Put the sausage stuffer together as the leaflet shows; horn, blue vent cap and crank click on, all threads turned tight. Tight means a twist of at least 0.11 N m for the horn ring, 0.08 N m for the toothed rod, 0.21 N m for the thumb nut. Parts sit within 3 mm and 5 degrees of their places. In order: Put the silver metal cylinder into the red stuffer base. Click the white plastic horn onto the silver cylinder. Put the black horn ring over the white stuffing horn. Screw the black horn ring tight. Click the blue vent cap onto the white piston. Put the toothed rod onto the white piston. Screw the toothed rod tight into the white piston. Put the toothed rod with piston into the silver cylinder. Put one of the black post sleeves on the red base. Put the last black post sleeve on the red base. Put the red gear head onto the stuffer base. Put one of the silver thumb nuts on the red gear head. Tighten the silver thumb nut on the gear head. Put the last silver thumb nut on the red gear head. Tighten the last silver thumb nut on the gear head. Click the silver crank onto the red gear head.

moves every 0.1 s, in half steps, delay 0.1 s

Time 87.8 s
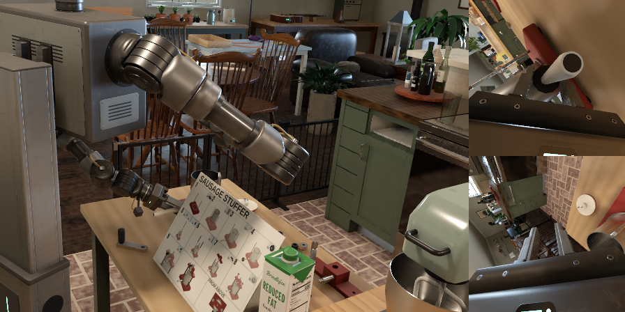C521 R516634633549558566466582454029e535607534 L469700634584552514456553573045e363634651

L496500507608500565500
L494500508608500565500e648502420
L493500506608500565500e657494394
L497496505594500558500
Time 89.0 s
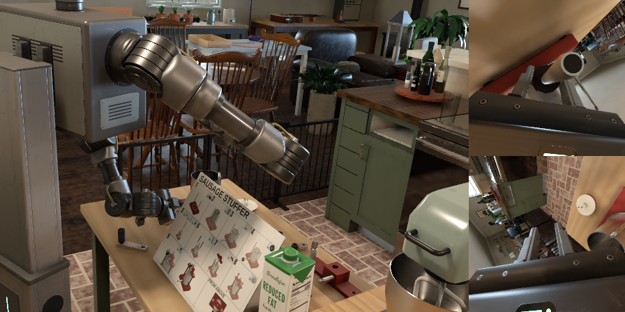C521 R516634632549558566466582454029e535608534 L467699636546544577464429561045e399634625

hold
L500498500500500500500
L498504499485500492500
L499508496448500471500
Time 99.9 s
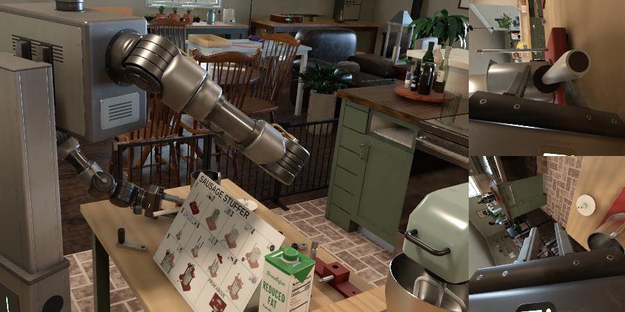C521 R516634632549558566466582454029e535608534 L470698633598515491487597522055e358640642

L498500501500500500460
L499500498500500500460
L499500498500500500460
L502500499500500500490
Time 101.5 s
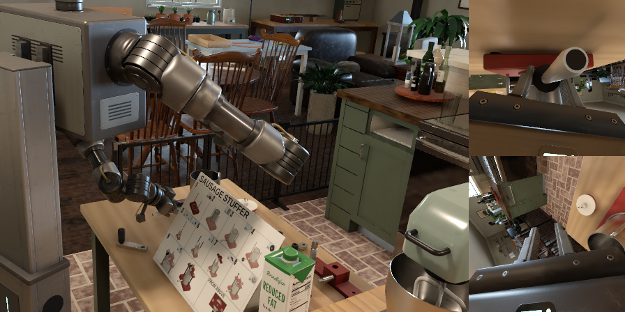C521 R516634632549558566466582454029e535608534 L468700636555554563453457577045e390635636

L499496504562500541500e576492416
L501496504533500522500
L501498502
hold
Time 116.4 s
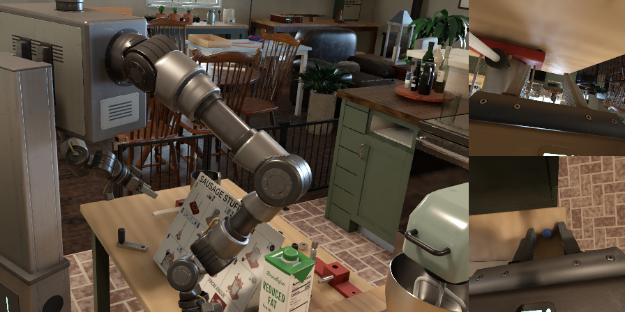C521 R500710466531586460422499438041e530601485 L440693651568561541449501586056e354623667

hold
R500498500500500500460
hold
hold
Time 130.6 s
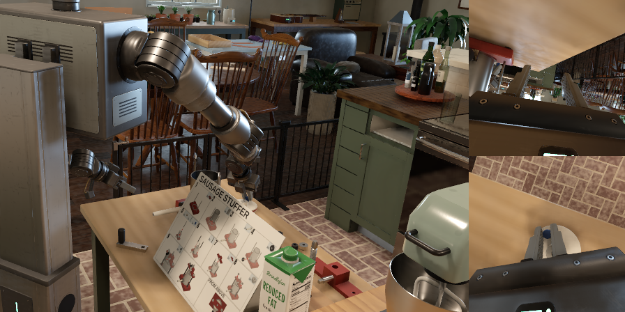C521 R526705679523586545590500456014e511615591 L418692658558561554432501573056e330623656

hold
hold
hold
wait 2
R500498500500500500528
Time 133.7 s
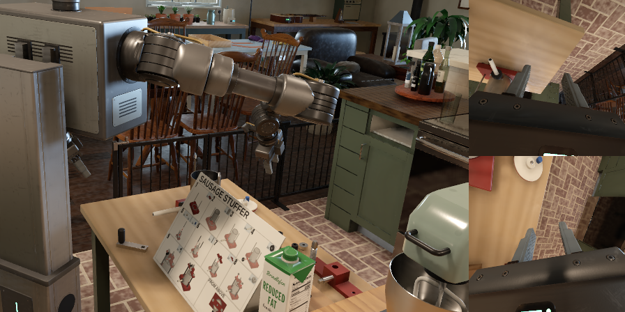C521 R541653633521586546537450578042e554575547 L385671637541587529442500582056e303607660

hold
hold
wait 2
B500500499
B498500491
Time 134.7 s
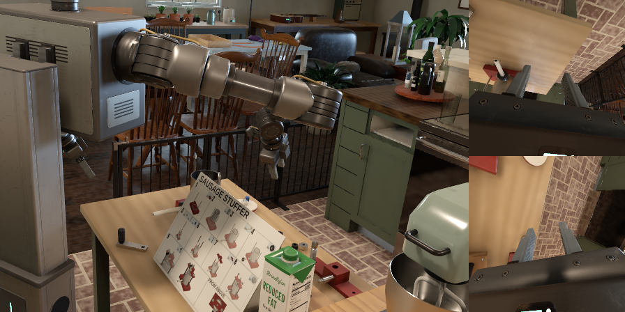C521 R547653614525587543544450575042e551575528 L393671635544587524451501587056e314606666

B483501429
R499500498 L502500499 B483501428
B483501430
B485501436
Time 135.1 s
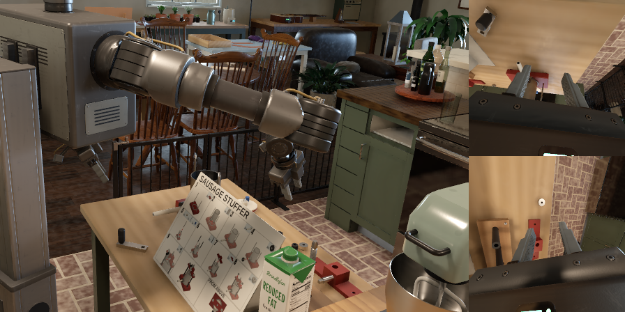C521 R553653575534587537558450564042e540575490 L407671627548586515470500595056e337606675

B487501448
R499500502 L498500501 B491501462
R500500506 B495500480
L497502505
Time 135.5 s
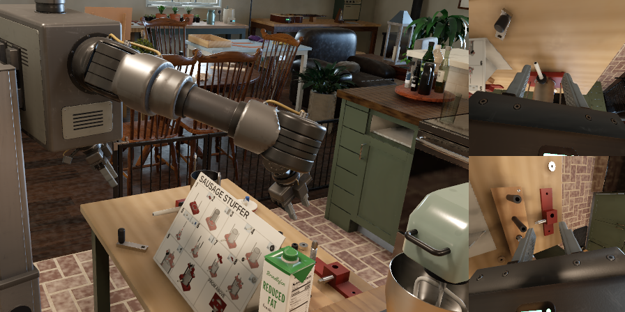C521 R553653552538587533565450557042e530575469 L414671621549587509481500598056e350606677

R501500510 L497502505
hold
hold
hold
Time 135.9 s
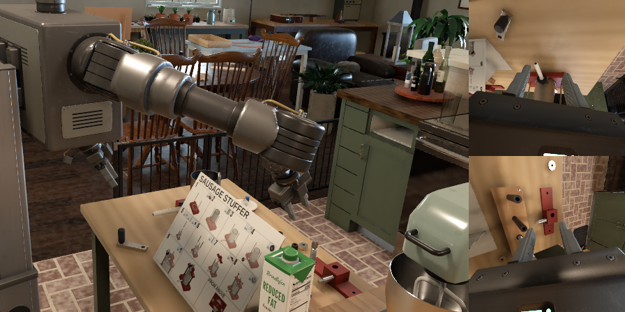C521 R553653554538587533565450557042e530575470 L414671622549587509481500598056e349607677

R504500491499504504500
R506500484497508511500 L500500500
R511498472493512519500
R514498463488518524500
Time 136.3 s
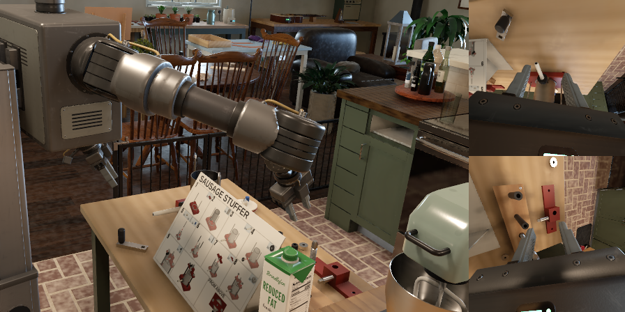C521 R554653551533590529571456555042e530574470 L414671622549587509481500598056e348607677

R516496454487522527500
R517496451486522529500
R517496449486524529500
R515496452483524528500
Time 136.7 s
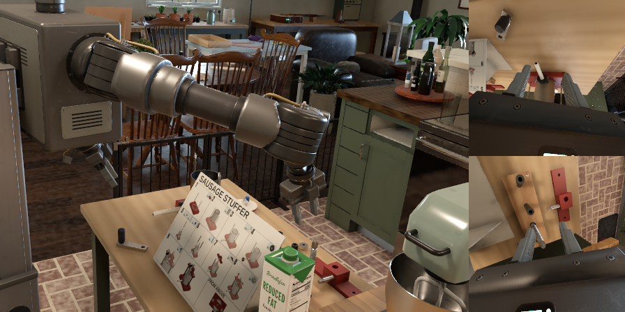C521 R557652541520597517585474546042e532571472 L414671622549587509481500598056e348607677

R515496452482524526500e512478528
R516496454482522526500e513474532
R514506456483522521500e510478528
R510516464486518517500e511486532
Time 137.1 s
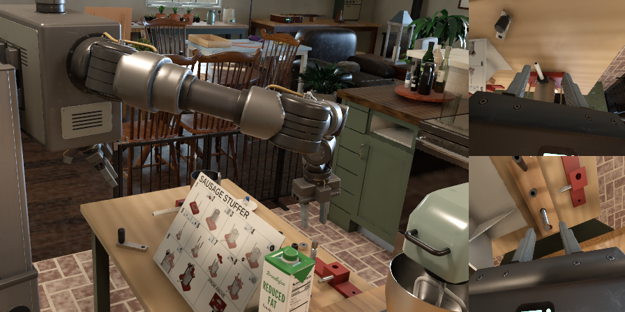C521 R560652533504600505594494534042e534566477 L414671622549587509481500598056e348607677

R506528477491510511500e508490527
R504530491495504506500e506492521
R502522499
R500510500
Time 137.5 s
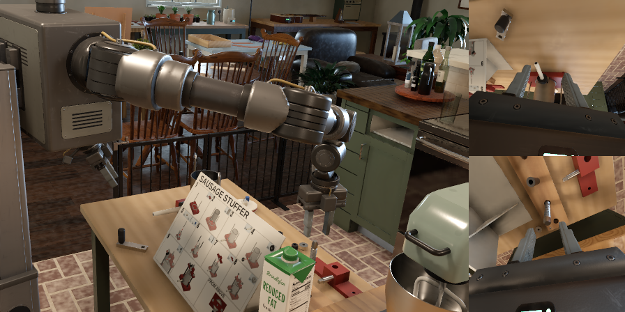C521 R561658530499600500595501530042e535565481 L414671622549587509481500598056e348607676

hold
hold
R500500500
hold
R501502502
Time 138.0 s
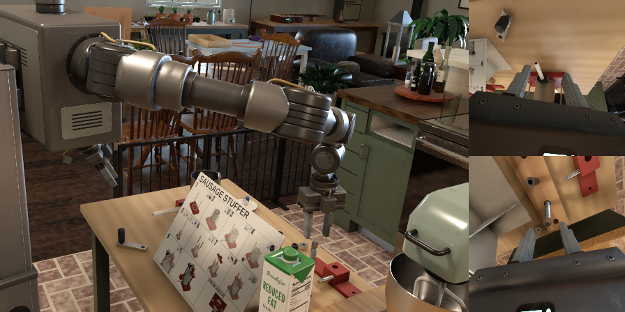C521 R561658530500600500595500530042e535565481 L414671622549587509481500598056e348607676

hold
hold
hold
R501512502
R499528504
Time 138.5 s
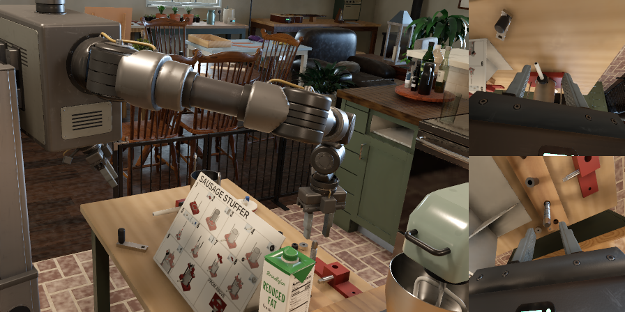C521 R561658530500600500595500530042e535566481 L414671622549587509481500598056e348607676

R499544504499500498500
R501550502
R500554500
R499552498
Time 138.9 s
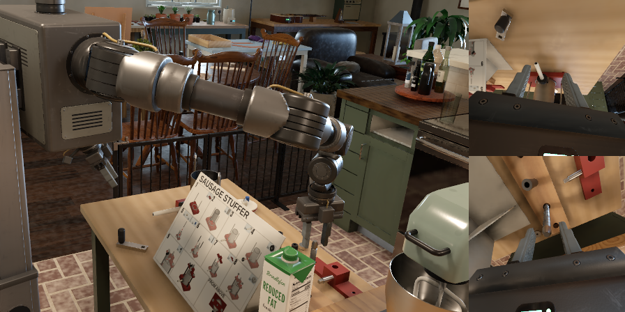C521 R561668531500600500595500530042e534570484 L414671622549587509481500598056e348607676

R500546500
R501536502
R500522500
hold
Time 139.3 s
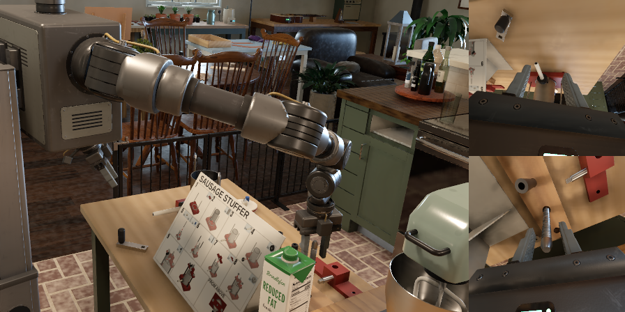C521 R561675531500600500595500530042e534574486 L414671622549587509481500598056e348607676

hold
hold
hold
hold
R500500500500500500460
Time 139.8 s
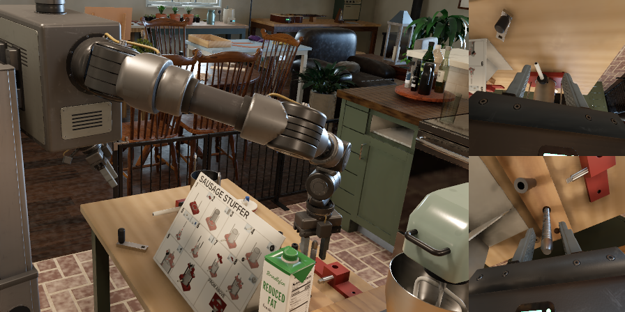C521 R561675530501600500595499530042e534575486 L414671622549587509481500598056e348607676

R500500500500500500460
R500500500500500500460
hold
hold
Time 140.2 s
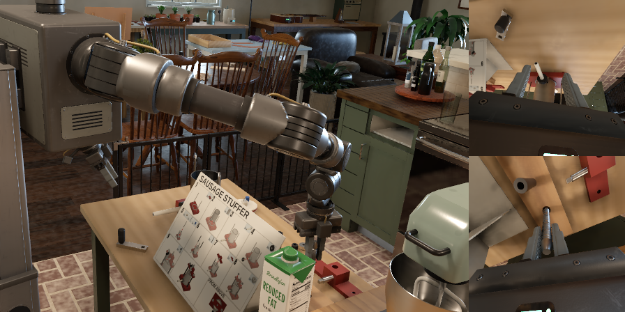C521 R561675530500600500595500530015e534575486 L414671622549587509481500598056e348607676

hold
R500490500
R500474500
R500452500
R500434500
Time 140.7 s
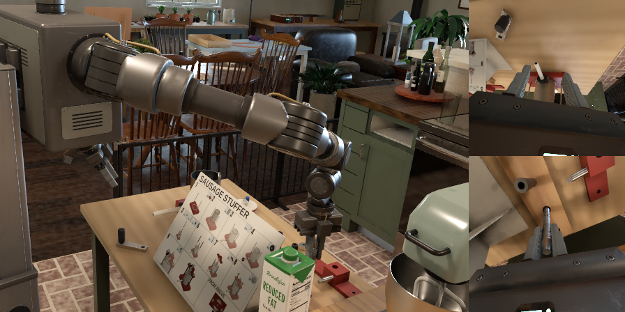C521 R561673530500600500595500530015e534572484 L414671622549587509481500598056e348607676

R500420506500498500500
R502414514500492500500
R506408529500482500500e508446512
R509408547500470500500e512432536
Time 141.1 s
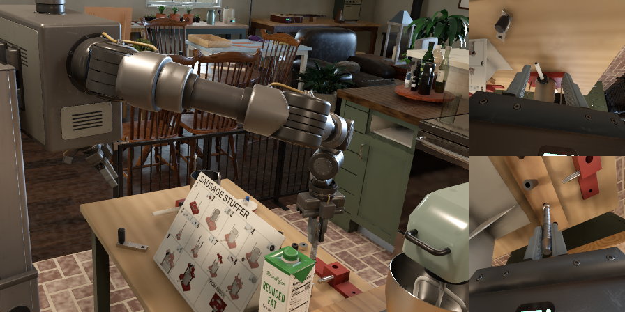C521 R562658532500600500594500533015e535564483 L414671622549587509481500598056e348607676

R503430570500470500500e511428561
R489474586500478500500e511454580
R479512592500488500500e506488586
R474534582500494500500
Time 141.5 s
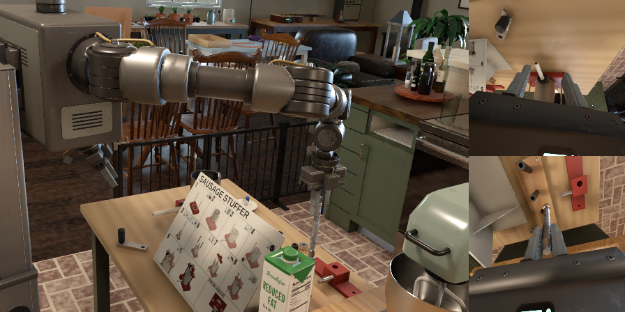C521 R561648545500600500587500549015e537555497 L414671622549587509481500598056e348607676

R477536565
R482530545
R489518526
R493506512
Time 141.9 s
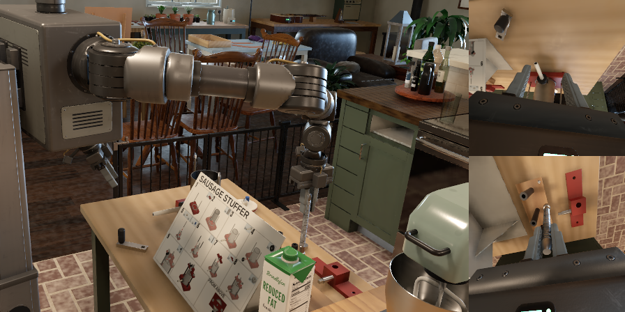C521 R558655557500600500587500550015e537559507 L414671622549587509481500598056e348607676

hold
hold
hold
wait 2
R499496498
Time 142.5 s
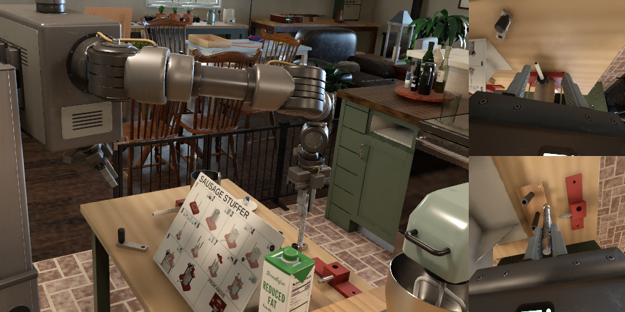C521 R557655558500600500587500550015e537559507 L414671622549587509481500598056e348607676

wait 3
B500500501
B501500506
B503500517
B505500531
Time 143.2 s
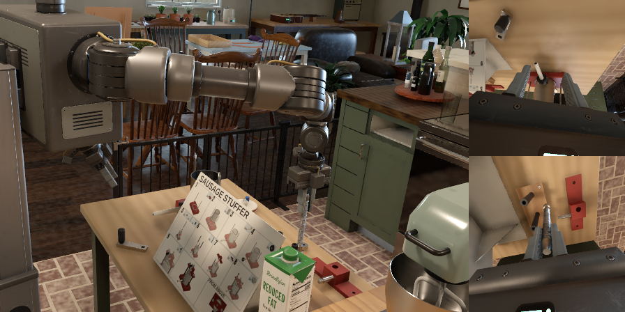C521 R557655561500600500586500551015e538559510 L413671622549587510479500598056e346607676

R498498507 B506500544
L497502503 B508500555
B509501564
L496500501 B511501571
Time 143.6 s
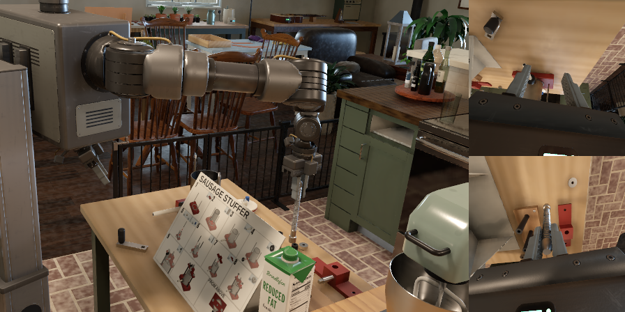C521 R554655589500600500577500564015e542559535 L402671628547587517465500594056e328607670

R498496501 B511501577
B512501578
L498500501 B512501580
R498498501 B512501579
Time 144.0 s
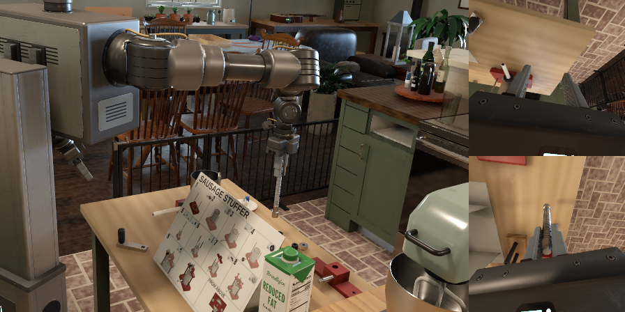C521 R541655629500600500561500579015e542559574 L384671632542587527445500583056e302607657

B511501575
B510501569
B509501561
R501496496 B507501552
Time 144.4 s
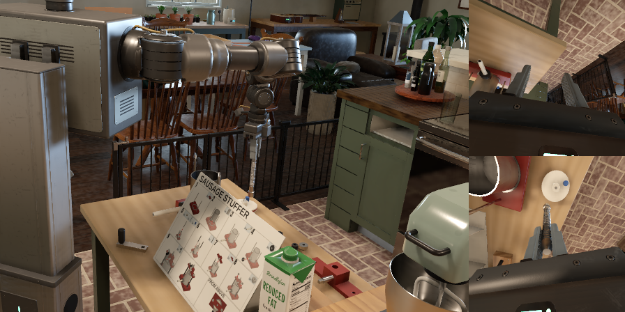C521 R522655662500600500543500590015e534559608 L368671633536587535429500570056e283607641

B506501540
R503496497 B504500528
R503498497 L502498499 B503500515
R505498494 L504498499
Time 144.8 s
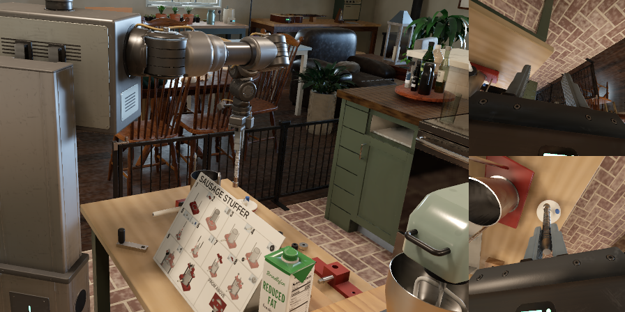C521 R512655675500600500535500594015e529559622 L361671632532587538423500564056e275607633

hold
hold
hold
hold
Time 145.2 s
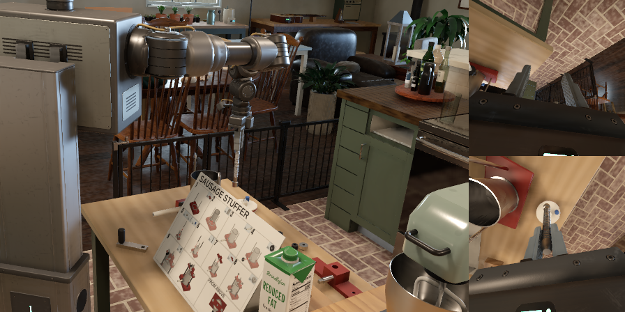C521 R512655674500600500535500594015e529559622 L361671632532587538423500564056e276607633

hold
R514498492
R532500482
R551510475500498500500
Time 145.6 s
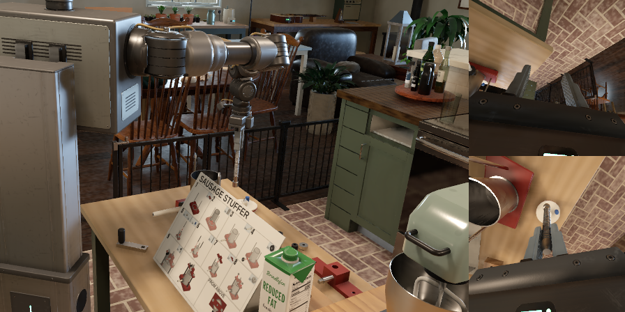C521 R515655673500600500535500594015e531559620 L361671633532587538423500564056e276607633

R553520474
R536530481499498498500
R516530491
R500518500
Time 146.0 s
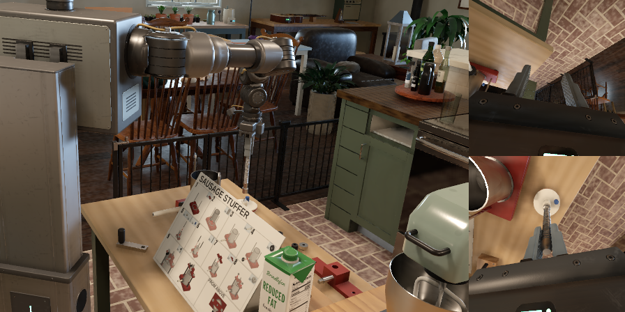C521 R522660669501600500534500594015e533562617 L361671632532587538423500564056e276607633

R498506501
hold
hold
hold
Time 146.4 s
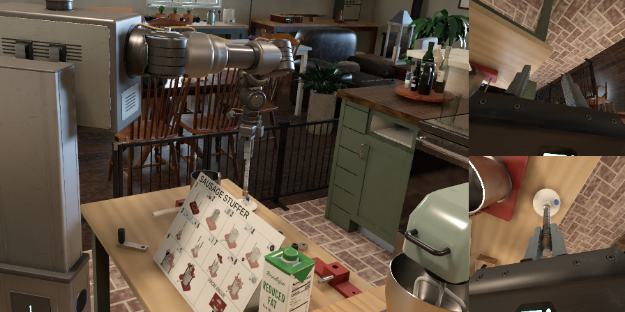C521 R522661670501600500534500594015e533562617 L361671632532587538423500564056e276607633

R500500500
R498504501
R500508500501500502500
R499510498
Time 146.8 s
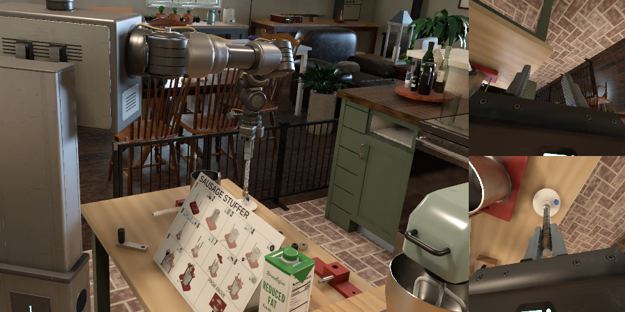C521 R522662670501600500534500594015e533563617 L361671633532587538423500564056e276607633

R501510498
R499510498
R500510500
R500510500
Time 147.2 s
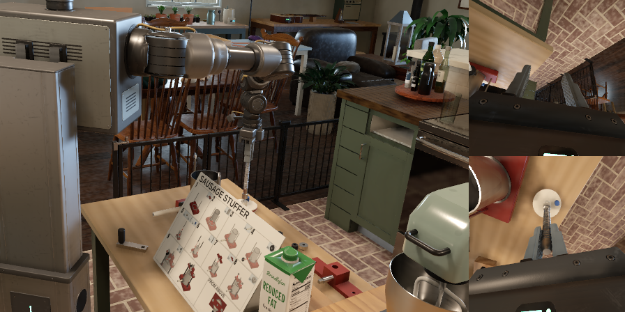C521 R522665669500600500534500594015e533565617 L361671632532587538423500564056e276607633

R500510500
R499510498
R499510498
R499510498
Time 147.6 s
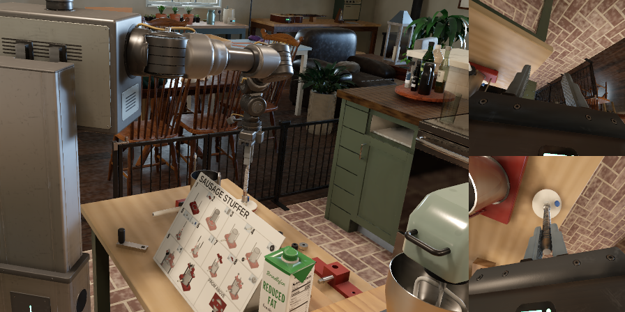C521 R522667670500600500534500594015e532566618 L361671632532587538423500564056e276607633

R500498500
hold
R502498499
hold
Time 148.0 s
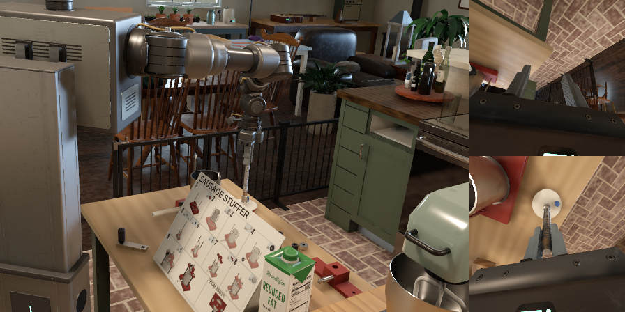C521 R522667670500600500534500594015e532566618 L361671632532587538423500564056e276607633

hold
hold
R499500498500522500500
R499502498500550500500
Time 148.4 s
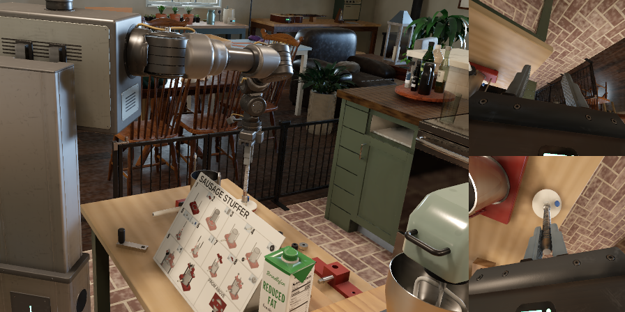C521 R522667670500600500537500593015e532566618 L361671632532587538423500564056e276607633

R499504498500584500500
R499506498500608500500
R499506498500622500500
R499506498500626500500
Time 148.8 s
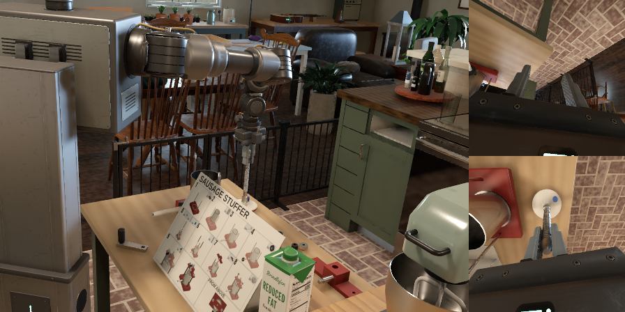C521 R522667670500600500586500552015e532569617 L361671632532587538423500564056e276607633

R499506498500626500500
R499506498502626499500
R499506498502626499500
R498508501500626500500
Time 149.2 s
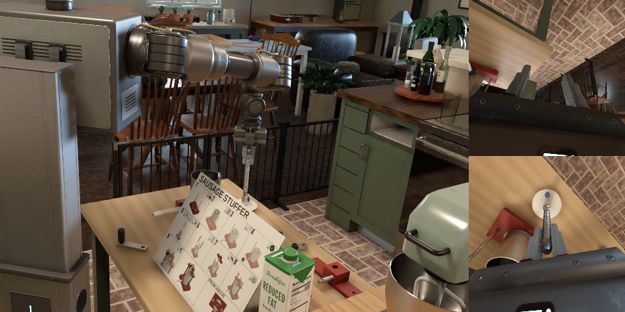C521 R522667669500600500596500473015e533574615 L361671632532587538423500564056e276607633

R500508500500628500500
R498508501500626500500
R498508501502626499500e499510498
R498506501499626498500e496506501
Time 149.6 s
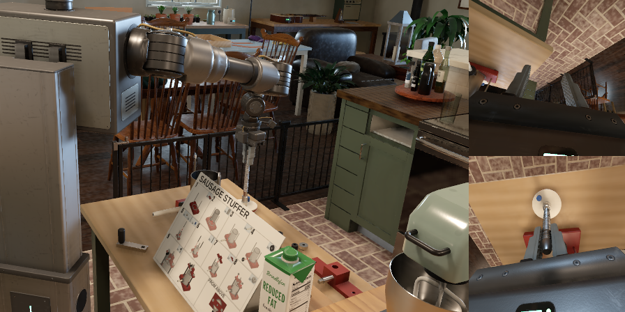C521 R522667669500600500545500411015e532577614 L361671632532587538423500564056e276607633

R498508501499628498500e497500503
R500508500500628500500e499502502
R500508500500626500500e498504501
R500508500500626500500e497502505
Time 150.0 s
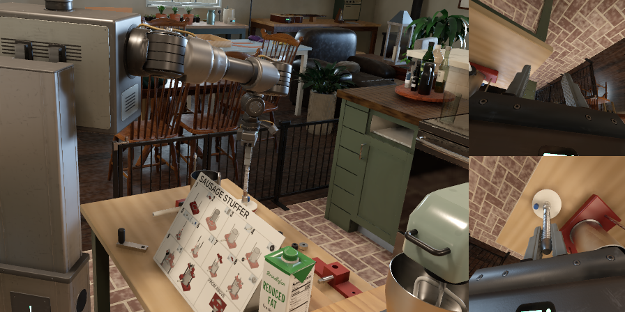C521 R522667669500600500464500407015e532577614 L361671632532587538423500564056e276607633

R498506501499626498500e497504503
R498506501499626498500e497502503
R500508500500626500500
R500508500500628500500e497502505
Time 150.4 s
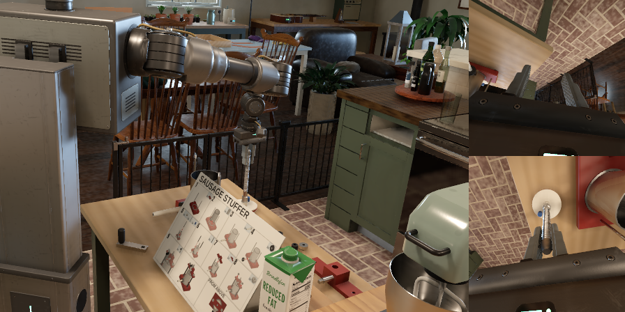C521 R522667670500600500407500463015e532577614 L361671632532587538423500564056e276607633

R500508500500626500500e497504505
R500506500500620500500e499498504
R500504500500604500500
R500502500498578501500
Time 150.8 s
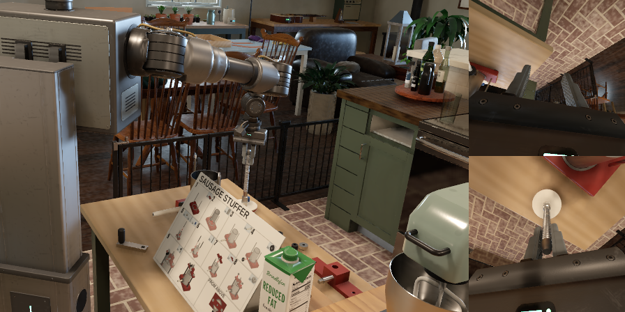C521 R522667670500600500408500540015e532577614 L361671632532587538423500564056e276607633

R500500500500544500500
R500500500500518500500
hold
hold
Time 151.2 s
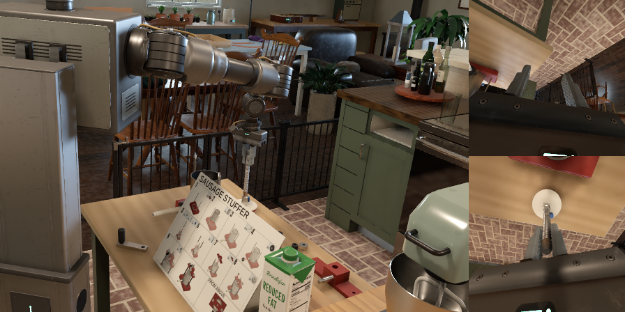C521 R522667670500600500418500557015e532578614 L361671632532587538423500564056e276607633

R498502501500500500512
hold
hold
hold
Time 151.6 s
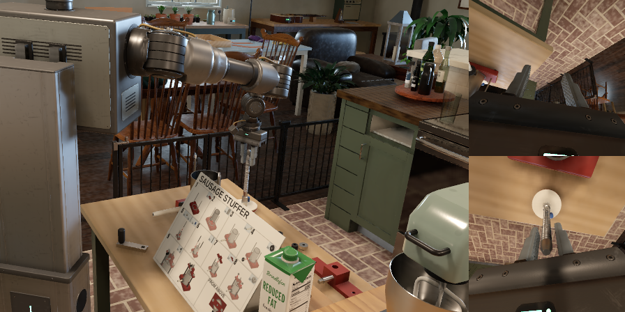C521 R522667670500600500418500557027e532578614 L361671632532587538423500564056e276607633

R500500500500496500500
R500500500500476500500
R500500500500452500500
R500500500500418500500e500482508
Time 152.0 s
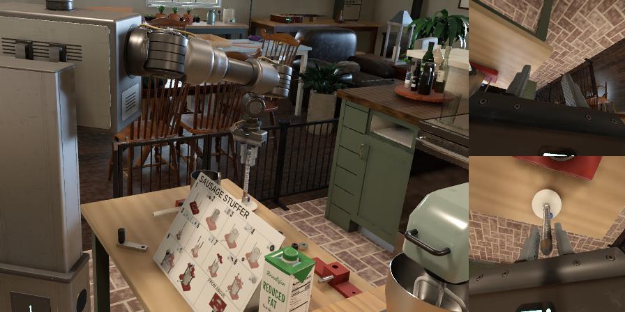C521 R522667670500600500410500544027e532577614 L361671632532587538423500564056e276607633

R500500500500394500500
R500498500500380500500
R499498498500374500500
R500498500500374500500
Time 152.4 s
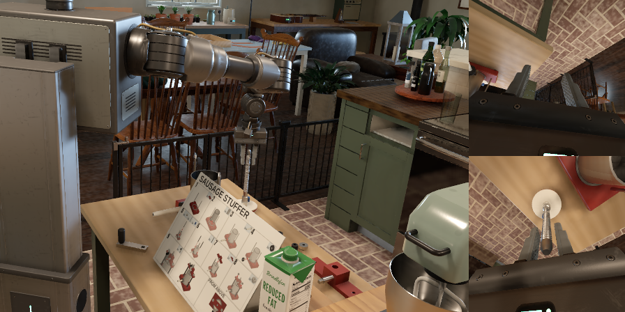C521 R522667670500600500404500472027e533574615 L361671632532587538423500564056e276607633

R500500500500374500500e498476509
R500500500500374500500
R500500500500374500500
R500498500500376500500
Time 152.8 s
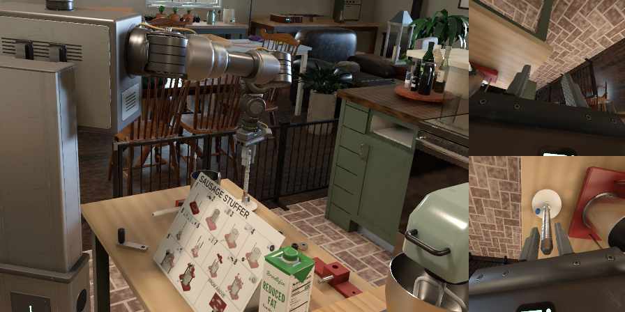C521 R522667670500600500456500410027e532570617 L361671632532587538423500564056e276607633

R500498500500376500500
R501500498500374500500
R499500498500374500500e496476509
R499500498500374500500
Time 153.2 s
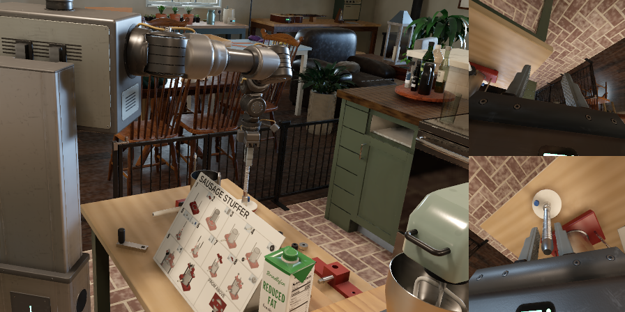C521 R522667669500600500536500407027e532566618 L361671632532587538423500564056e276607633

R500498500500374500500
R500498500500374500500e493476512
R498500501500376500500
R500500500500376500500
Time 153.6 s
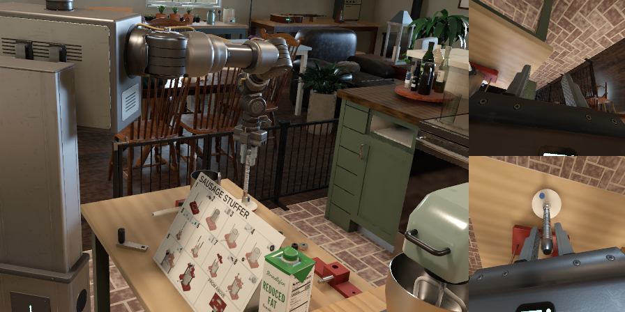C521 R522667669500600500593500464027e530561621 L361671632532587538423500564056e276607633

R500500500500376500500e499496502
R500498500500374500500
R500500500500376500500e503504495
R500500500500374500500
